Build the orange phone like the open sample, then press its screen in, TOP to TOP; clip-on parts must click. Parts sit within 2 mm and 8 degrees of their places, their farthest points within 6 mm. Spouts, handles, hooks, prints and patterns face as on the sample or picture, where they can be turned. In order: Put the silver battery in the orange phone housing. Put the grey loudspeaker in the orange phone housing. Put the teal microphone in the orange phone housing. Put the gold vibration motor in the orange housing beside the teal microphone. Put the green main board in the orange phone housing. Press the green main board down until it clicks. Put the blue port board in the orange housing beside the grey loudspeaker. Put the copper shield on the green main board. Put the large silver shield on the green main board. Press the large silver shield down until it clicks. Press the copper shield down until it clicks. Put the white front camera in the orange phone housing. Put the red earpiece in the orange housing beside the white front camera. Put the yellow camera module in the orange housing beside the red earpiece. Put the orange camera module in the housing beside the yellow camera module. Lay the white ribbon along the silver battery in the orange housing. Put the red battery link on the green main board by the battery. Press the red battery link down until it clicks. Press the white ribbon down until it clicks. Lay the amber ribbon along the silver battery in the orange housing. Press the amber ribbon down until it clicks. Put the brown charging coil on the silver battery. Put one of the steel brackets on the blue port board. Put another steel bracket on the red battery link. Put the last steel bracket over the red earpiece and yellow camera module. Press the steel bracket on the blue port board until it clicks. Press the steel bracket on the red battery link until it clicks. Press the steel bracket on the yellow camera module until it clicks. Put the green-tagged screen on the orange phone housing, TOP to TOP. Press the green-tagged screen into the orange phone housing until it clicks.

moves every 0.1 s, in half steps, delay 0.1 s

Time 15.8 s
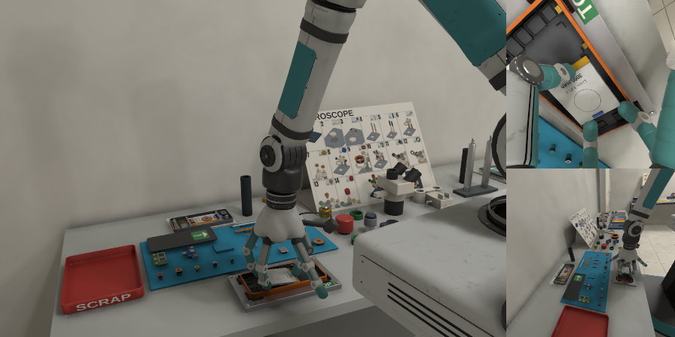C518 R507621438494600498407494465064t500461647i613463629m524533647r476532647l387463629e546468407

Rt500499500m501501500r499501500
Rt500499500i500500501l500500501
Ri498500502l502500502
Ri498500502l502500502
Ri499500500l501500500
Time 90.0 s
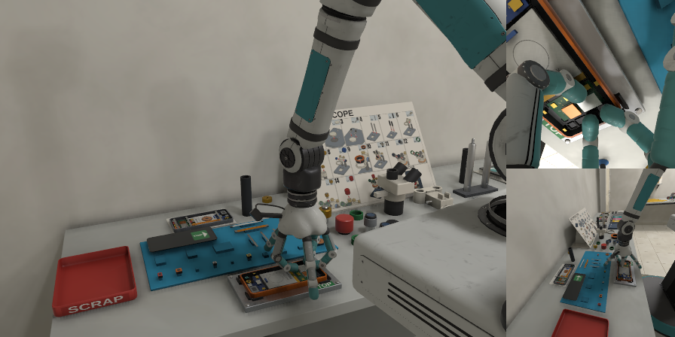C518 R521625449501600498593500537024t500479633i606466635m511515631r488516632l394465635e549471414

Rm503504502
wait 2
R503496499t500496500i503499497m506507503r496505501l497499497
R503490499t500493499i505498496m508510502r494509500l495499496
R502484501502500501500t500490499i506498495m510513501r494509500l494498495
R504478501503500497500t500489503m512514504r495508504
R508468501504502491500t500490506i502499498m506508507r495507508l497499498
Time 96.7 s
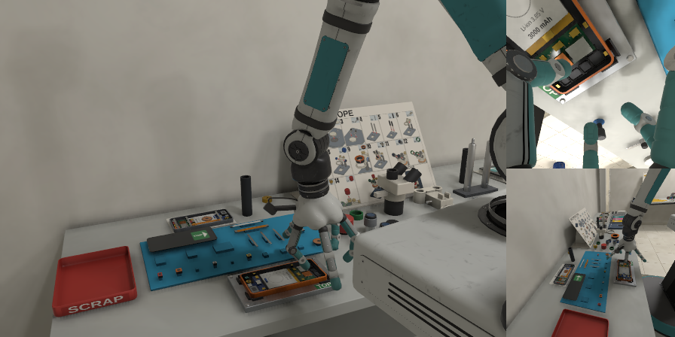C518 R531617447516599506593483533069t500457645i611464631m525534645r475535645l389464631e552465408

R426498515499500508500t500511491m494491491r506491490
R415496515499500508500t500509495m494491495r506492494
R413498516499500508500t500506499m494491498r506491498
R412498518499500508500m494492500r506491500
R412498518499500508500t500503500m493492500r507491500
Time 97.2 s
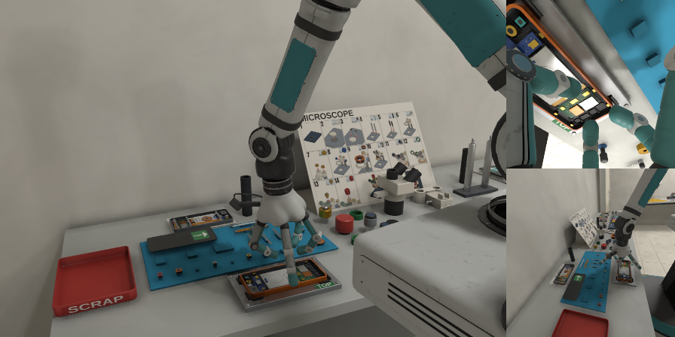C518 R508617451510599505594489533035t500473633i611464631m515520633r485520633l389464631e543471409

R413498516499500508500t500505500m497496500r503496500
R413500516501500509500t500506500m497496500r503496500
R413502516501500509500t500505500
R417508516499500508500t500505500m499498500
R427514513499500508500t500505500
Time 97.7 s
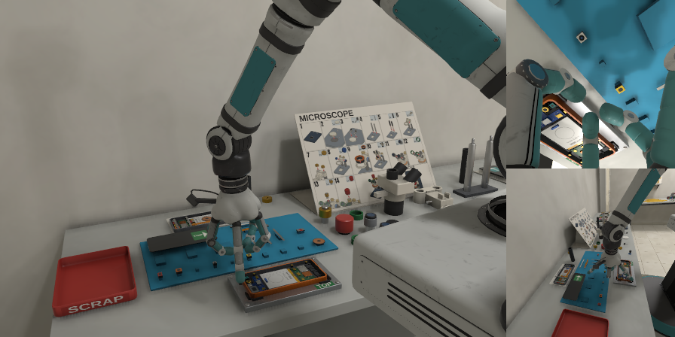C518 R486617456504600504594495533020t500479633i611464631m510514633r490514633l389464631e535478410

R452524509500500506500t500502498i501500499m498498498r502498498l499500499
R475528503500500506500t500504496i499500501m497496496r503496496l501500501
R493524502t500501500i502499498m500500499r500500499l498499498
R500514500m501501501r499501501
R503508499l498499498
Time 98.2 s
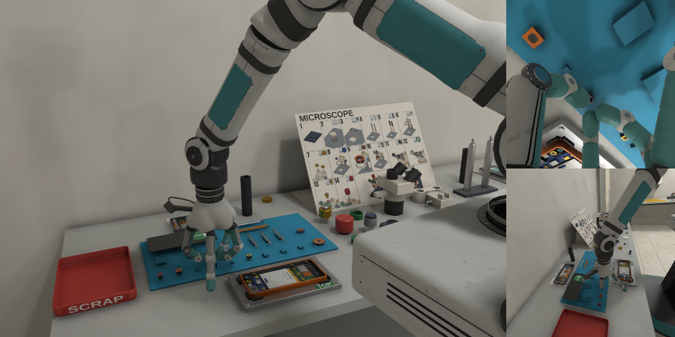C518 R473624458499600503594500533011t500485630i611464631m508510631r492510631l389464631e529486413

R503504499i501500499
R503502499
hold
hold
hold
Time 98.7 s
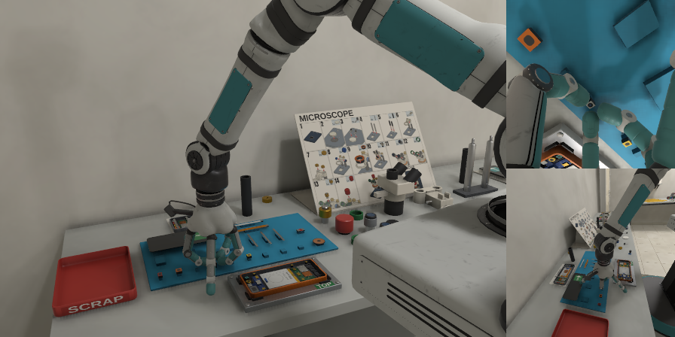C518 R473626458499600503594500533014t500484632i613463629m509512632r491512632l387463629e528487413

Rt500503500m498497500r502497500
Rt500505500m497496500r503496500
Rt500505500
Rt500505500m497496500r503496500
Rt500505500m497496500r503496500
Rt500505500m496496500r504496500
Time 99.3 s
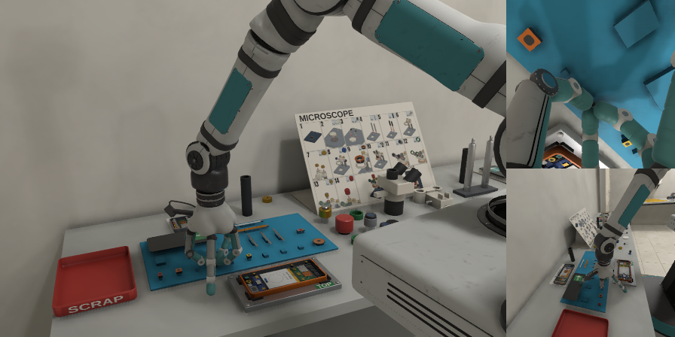C518 R473626458499600503594500533005t500490633i613463629m507508633r493508633l387463629e528487413

Rt500501498i499500501m498499498r502499498
Ri497501502l501501501
Rt500501497i497501503l502501502
Rl502501502
Rt500501499i497501502l502501502
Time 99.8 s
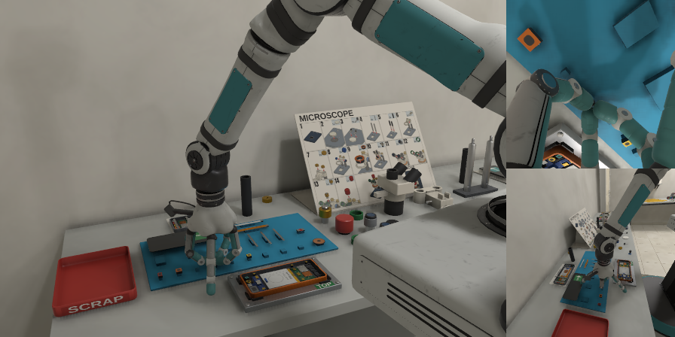C518 R473625458499600503594500533004t500490632i611464631m507508633r493508633l389464631e528487413

Ri499500501
hold
R503492499i499500501
R504482500i499500500
R522476493i500501500
R551474485i500501500
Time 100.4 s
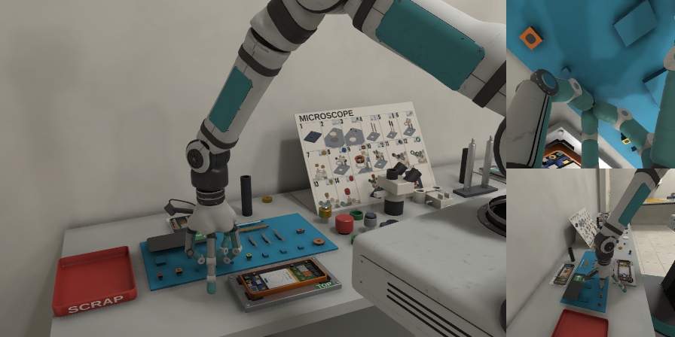C518 R474623458499600503594500533004t500490632i608465633m507508633r493508633l390465632e530484412

R575480477i499500501
R589488474
R594496472i499500501
R597498470
R597498470
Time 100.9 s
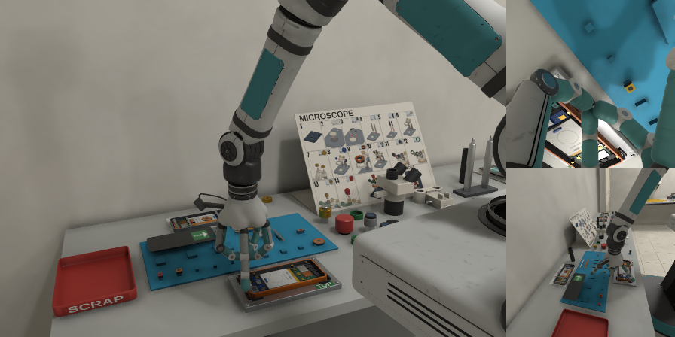C518 R493620452498600504594501533004t500490632i608465634m507508633r493508633l390465632e539475410

R597498470
R597500470
R594500472
R582502476
R565506480
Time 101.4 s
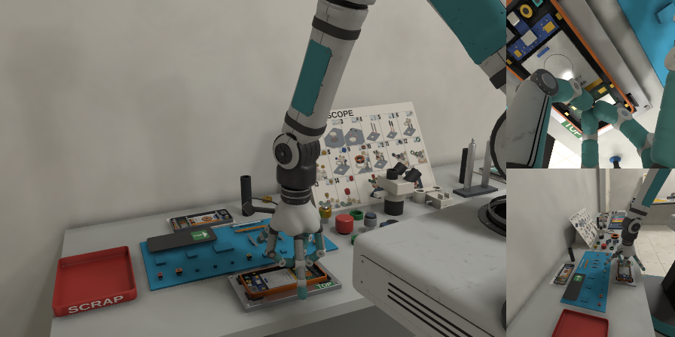C518 R521621444498600504594501533004t500490632i608465634m507508633r493508633l390465632e552466408

R544510485
R524512492
R512510496
R505506498
R503504499
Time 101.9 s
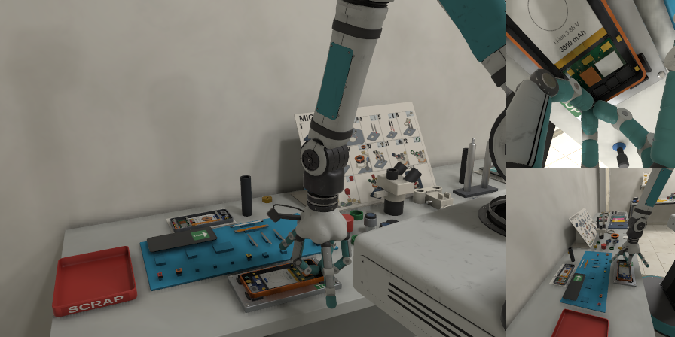C518 R529623441498600503594500533004t500490632i608465634m507508633r493508633l390465632e553466409

hold
hold
hold
Rm499500499r501500499
Rt500501500m499500500r501500500
Rt500499500m500501500r500501500
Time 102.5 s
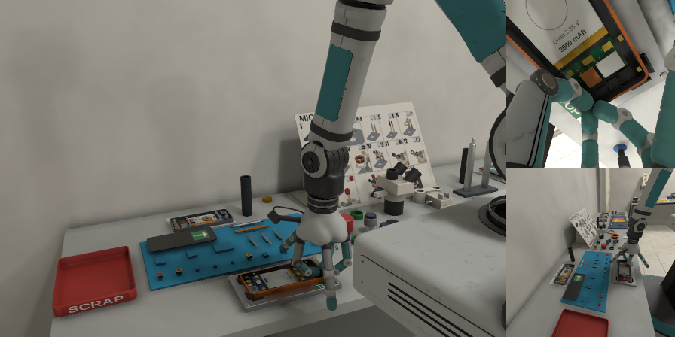C518 R529624441499600503594500533004t500490632i608465634m507508633r493508633l390465632e553466410

hold
Rt500498500m501501500r499501500
Rt500496500i502499498m502503500r498503500l499499499
Rt500497500i504499497m501503500l498499498
Rl498499498
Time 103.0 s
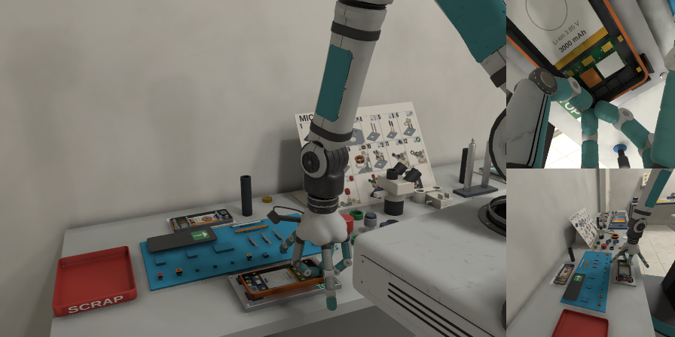C518 R529624441499600503594500533007t500488632i608465634m508509633r492509632l390465632e553466410

hold
Rr500501500
hold
Ri501500499
Ri501499499l498499498
R500496500t500498500m501502500r499501500
R497488501i501499499r499502500
R487482499
R459482501
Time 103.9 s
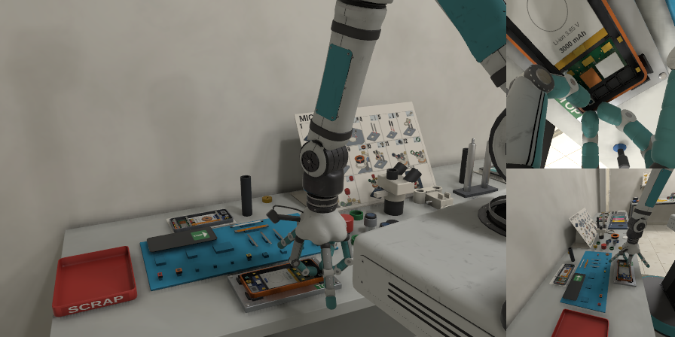C518 R528623441499600504594500533014t500485632i612463630m509512633r491512632l388463630e553466409

R430486505
R412492507498498499500
R403496508
R401498507
R401498507
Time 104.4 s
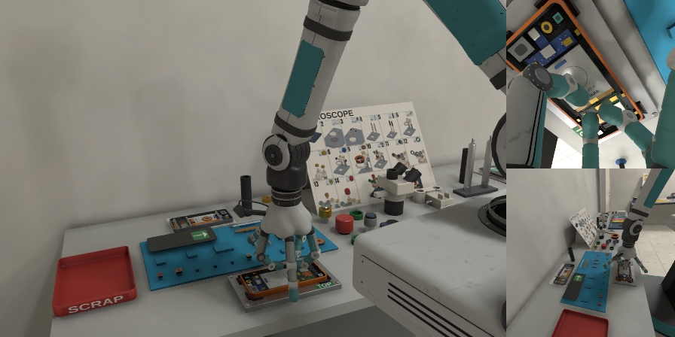C518 R509620443499600503594500534016t500484633i612463629m510513633r490513633l388463629e545468407

R401498507497500501500
R401498507
R401498507
R401498507500500500500
R400498509
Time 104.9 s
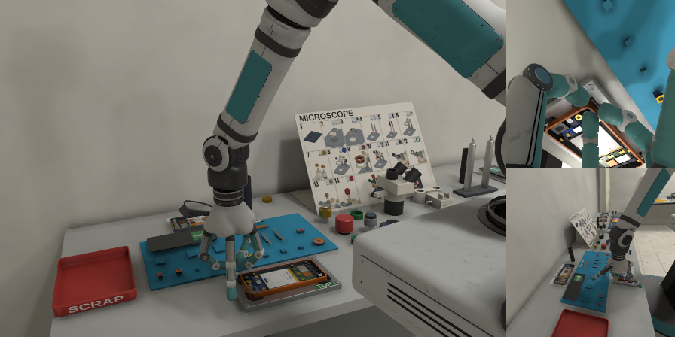C518 R481620445500600502594500534016t500484633i612463629m510513633r490513633l388463629e533477407

R400498509497500501500
R401500507
R405502507
R423508505
R445514505
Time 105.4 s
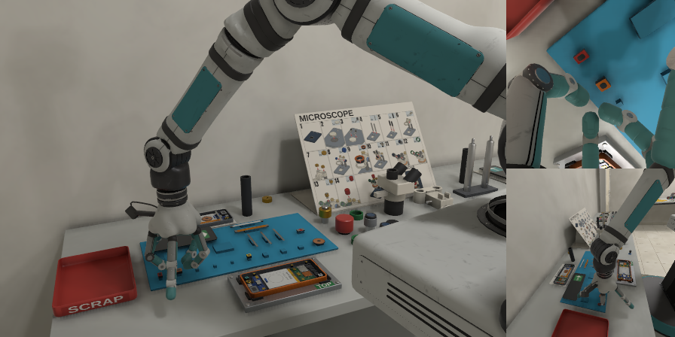C518 R454621447500600500594500534016t500484633i612463629m510513633r490513633l388463629e521492407

R470516501
R489514500
R500510500
R502506501500500500500
hold
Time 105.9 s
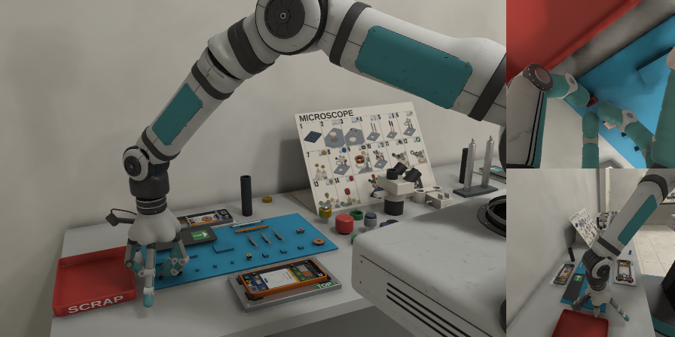C518 R445625448500600500594500534016t500484633i612463629m510513633r490513633l388463629e516500408

hold
R503498499
hold
Rt500502500m499498500r501499500
Rt500505500m497496500r503496500
Rm497496500
Rt500505500m496495499r503496500
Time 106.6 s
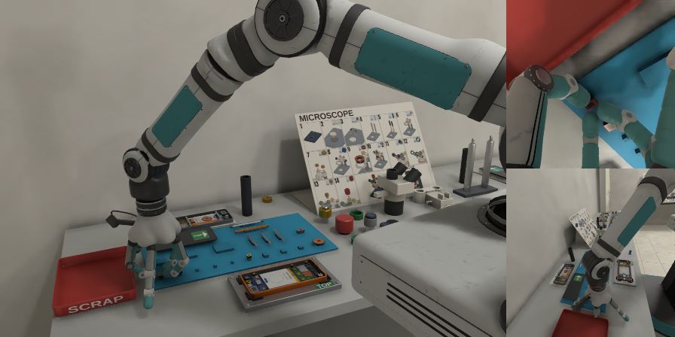C518 R445626448500600500594500534013t500486633i612463629m509512633r491512633l388463629e516500408

Rt500505500m496495499r503496500
Rt500501500m499499499r501500500
Rt500501498i499501501m498498497r501499498l501501501
Ri498501502l502501502
Ri497501502l503501502
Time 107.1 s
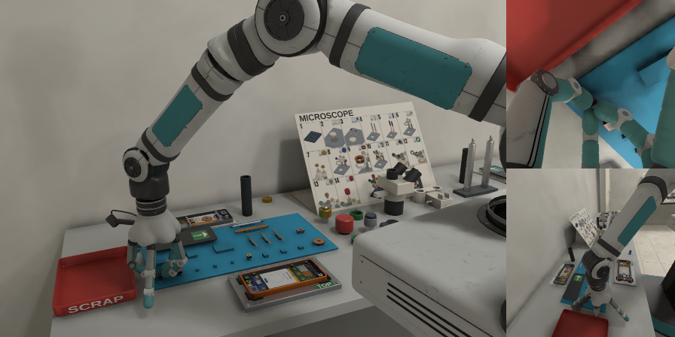C518 R445626448500600500594500534007t500489633i612463630m507509634r493510634l388463630e516500408

Ri497501502
Ri497501502m499499499l501500500
R503496499i497501503
R504486500
R511476498
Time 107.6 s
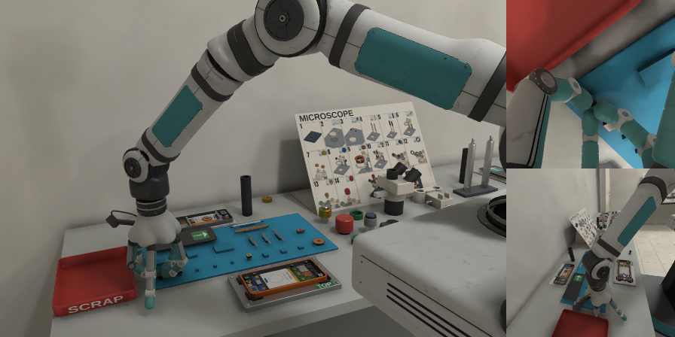C518 R445626448500600500594500534007t500489632i608465633m507509633r492510633l395466636e516500408

R539474498
R569476498i501500499l496499497
R591484498
R600492495
R603498494i499500501r502498498
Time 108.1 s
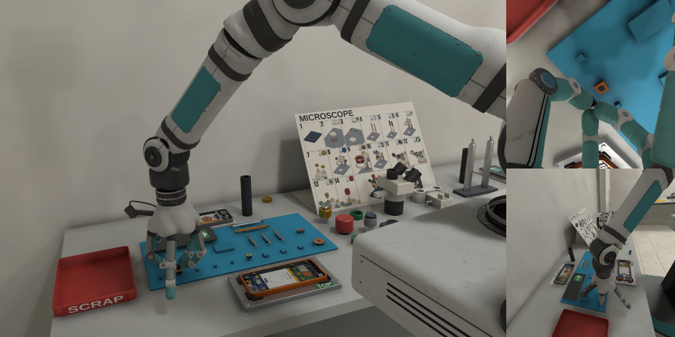C518 R461620447500600500594500533007t500489632i607465634m507509633r492510633l393465634e525486408

R603498494
R602498496
R604498497i501500499
R605498495
R603498494
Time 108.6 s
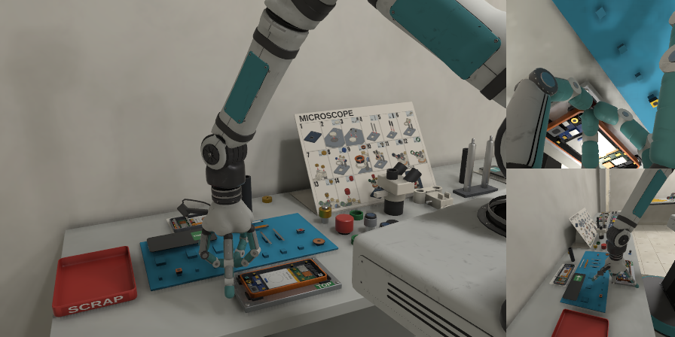C518 R486620446500600500594500534007t500489632i606465635m507509633r492510633l392465633e535477408

R602498496i500500499
R602498496i498500501
R602498496
R598500495
R581504495
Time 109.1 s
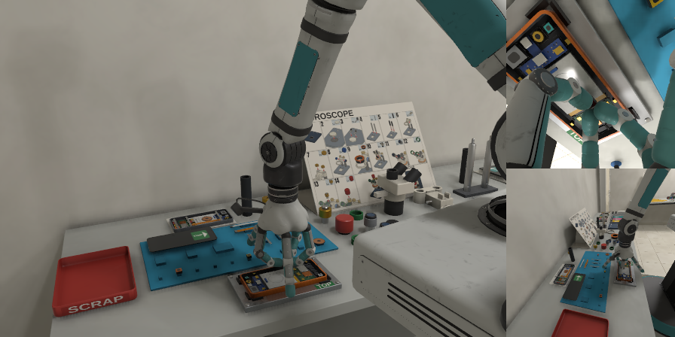C518 R513620445500600500594500534007t500489632i606465635m507509633r492510633l392465633e548468409

R561508497
R537510499
R520510499
R509510499
R504506500
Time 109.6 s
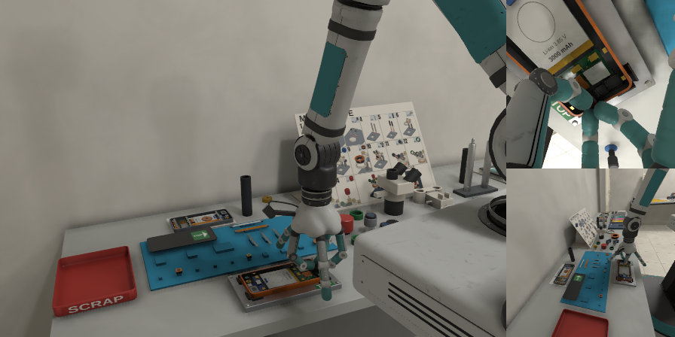C518 R528623445500600500594500534007t500489632i606465635m507509633r492510633l392465633e553467411

hold
hold
hold
R500500500
hold
hold
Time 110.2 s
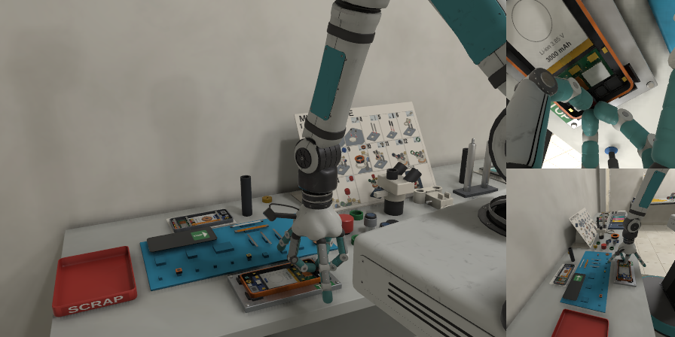C518 R528624445500600500594500534007t500489632i606465635m507509633r492510633l392465633e553468412

hold
Rt500501500m499500500r501499499
Rt500501500m499500500r500499500
Rt500499500m500501500r500501500
Rm501501500r499501500
Rt500498500m501502500r499502500
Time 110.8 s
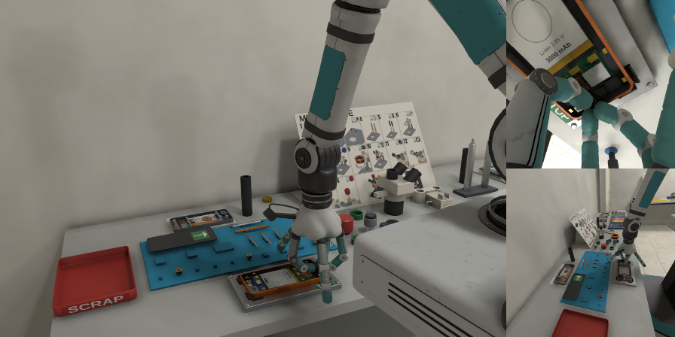C518 R528624445500600500594500534007t500489633i606465635m507509633r492510633l392465633e552468412

Rt500496500i503499498m502503500r498503500l498499498
Ri504499497m502503500r499502500
hold
hold
Ri501500499l497499498
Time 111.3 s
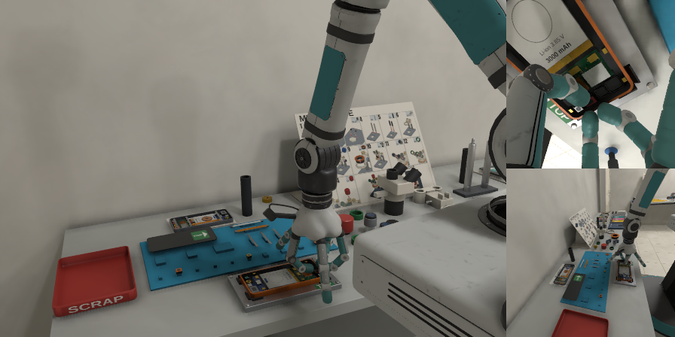C518 R528624445500600500594500534014t500485633i609464632m509512633r491512633l391464633e552468412

hold
hold
R497490501t500499500m501501500r499501500
R489480507
R464480523497500501500i502499499r500501500l499500499
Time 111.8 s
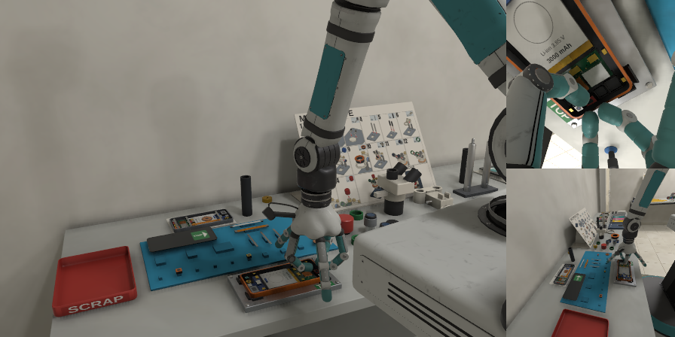C518 R527623445500600500594500534016t500484633i610464632m509513633r490513633l389464631e553468412

R437486536i502499498l499500499
R421494545498500499500i502499498
R415496549498500499500l499500499
R412498550496500499500i501500499
R415502549
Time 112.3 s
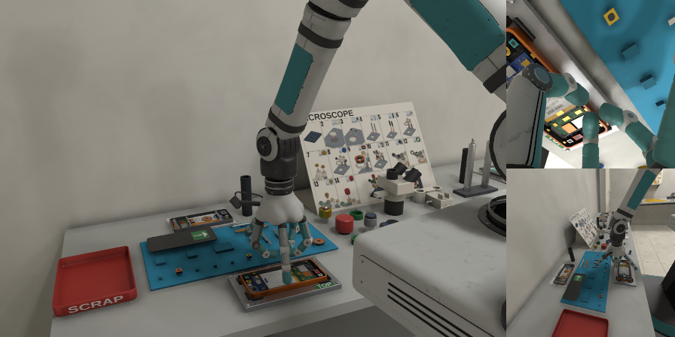C518 R505620457501600497594500533017t500484633i612463629m510514633r490513633l388464630e544475415

R429508541
R448514529499500502500
R470516516
R489516507
R499512502
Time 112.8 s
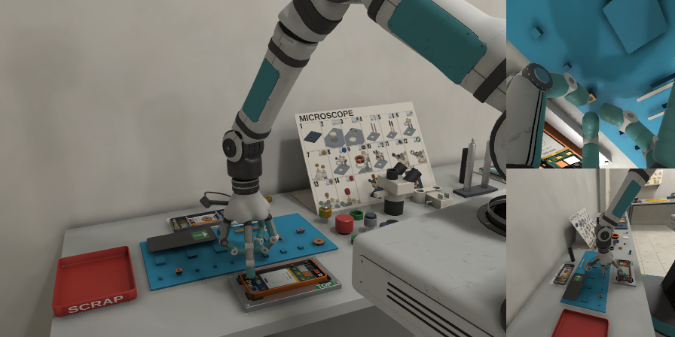C518 R492624465501600496594500534017t500484633i612463629m510514633r490513633l388464629e537484419

R503506499
hold
hold
hold
Rt500504500m498497500r502497500
Rt500505500m497496500r503496500
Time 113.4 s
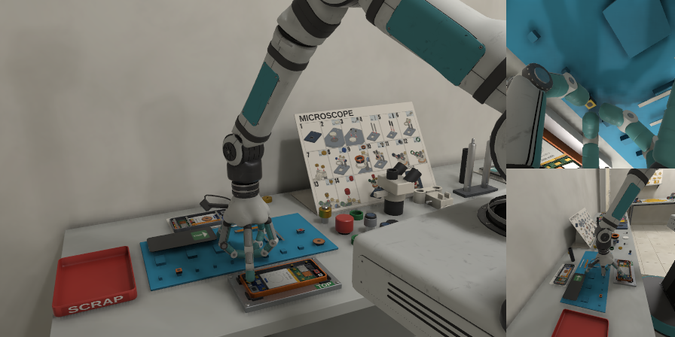C518 R492626465501600496594500533017t500484633i612463629m510514633r490513633l388464629e537484420

Rt500505500m497496500r503496500
Rt500505500m497496500r503496500
Rt500505500m497496500r503496500
Rt500501500m496496500r501499500
Rt500501498i499500501m499499498r501498498l501500501
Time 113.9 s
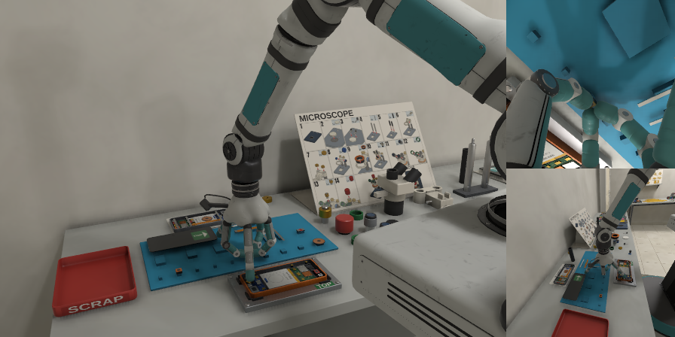C518 R492625465501600496594500533006t500490634i612463629m507509634r493509634l388464629e537484420

Ri498501502l502501502
Ri497501503r502499498l503501503
Ri497501503l503501503
hold
hold
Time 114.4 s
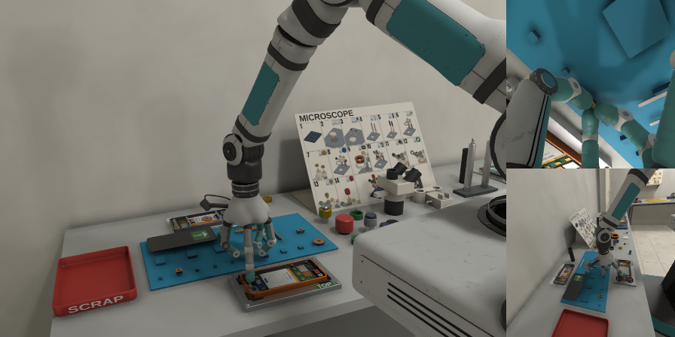C518 R492625465501600496594500533006t500489633i609465632m507509633r493509633l391465632e537484420

R504488500i498501501l502500501
R510478495
R534474483
R563478470
R581484462
R588494459
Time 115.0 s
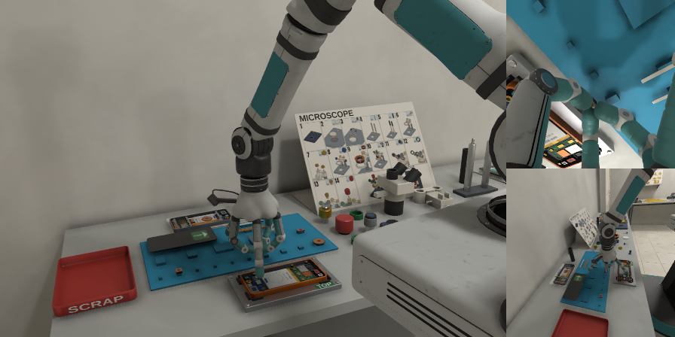C518 R499621461501600497594500534006t500489633i607465633m507509633r493509633l393465633e542478417

R591498458
R588500459
R574504464
R555508474
R534510485
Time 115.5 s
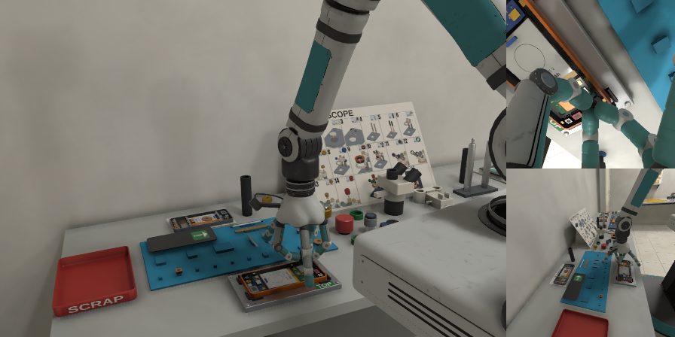C518 R522621450501600497594501533006t500489633i607465633m507509633r493509633l393465633e552469413

R518512492
R508510497
R503506499
hold
hold
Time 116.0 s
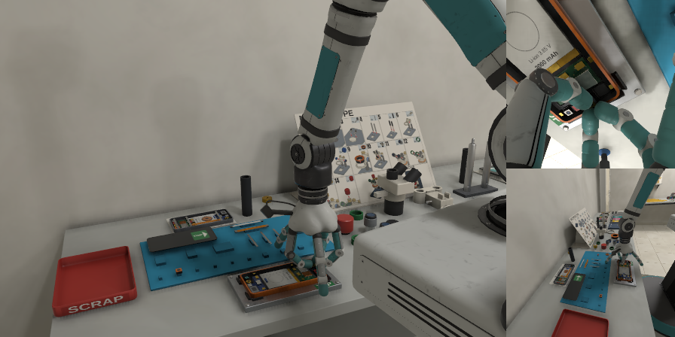C518 R527624448501600496594500533006t500489633i607465633m507509633r493509633l393465633e552470415

hold
hold
Rt500501500r501500500
Rt500499500m500499500r500499500
Rm500501500r500501500
Rm501501500r499501500
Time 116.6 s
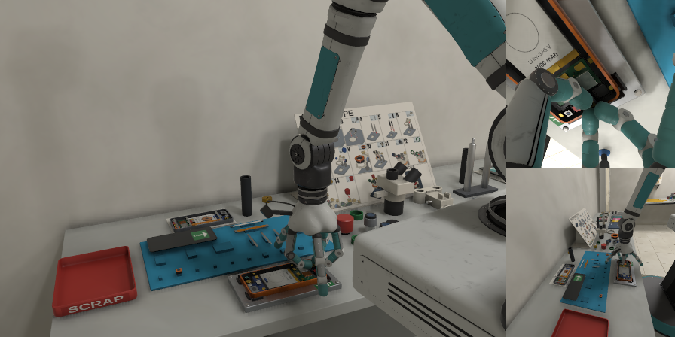C518 R526624448501600496594500533007t500489633i607465633m508509633r493509633l393465633e552470415

Rt500497500i502499499m502503500r498503500l498500499
Rt500497500i504499497m501503500l496499497
Ri504499497l496499497
Rm500501500
Ri502499498r500501499l498499498
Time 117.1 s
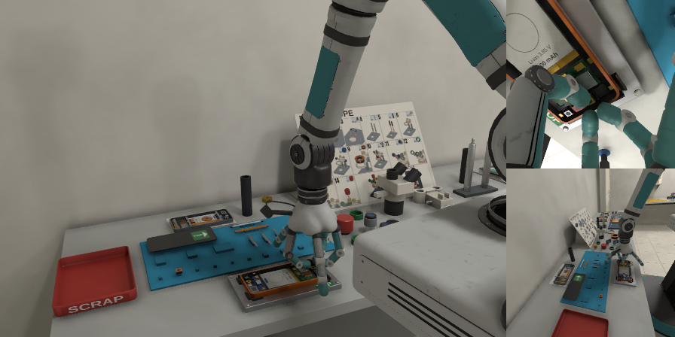C518 R526624448501600496594500533013t500485633i612464630m509512633r491512633l388464630e552470415

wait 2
R498490499t500497500m502503500r498503500
R487482499
R460482500
R433486502502500501500
R413492503
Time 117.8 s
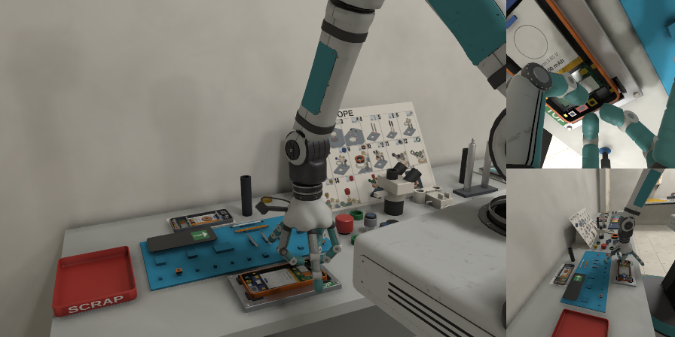C518 R522621448501600497594500533019t500483633i612464629m510514633r489515632l388463629e551469413

R404496504502500501500
R401498503504500501500
R401498503
R401498503503500503500
R402498504503500503500
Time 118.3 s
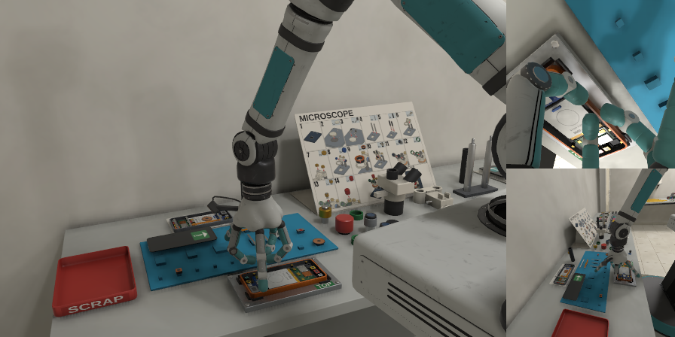C518 R493620450501600499594499533020t500482633i612464629m511515633r489515633l388463629e537476410

R402498504503500503500
R401498503504500501500
R402500504504500501500
R407502503503500503500
R424508503503500503500
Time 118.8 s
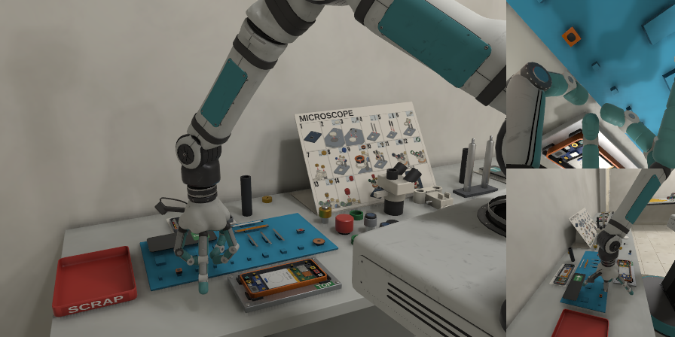C518 R468621451500600502594499533020t500482633i612464629m511515633r489515633l388463629e527485409

R446512501
R471516502
R489514500
R500510500
R503506499
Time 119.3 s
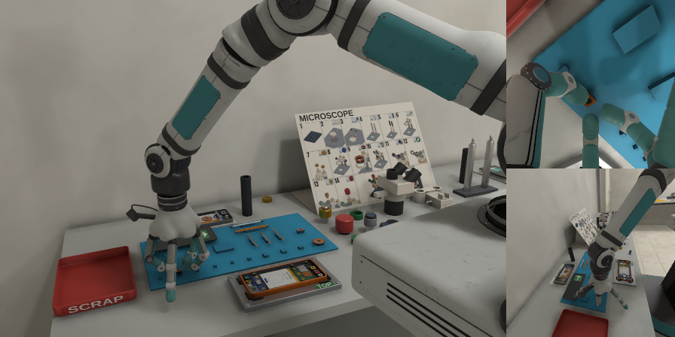C518 R455625452499600503594500533020t500482633i612464629m511515633r489515633l388463629e520494409

hold
hold
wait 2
R501498496
hold
hold
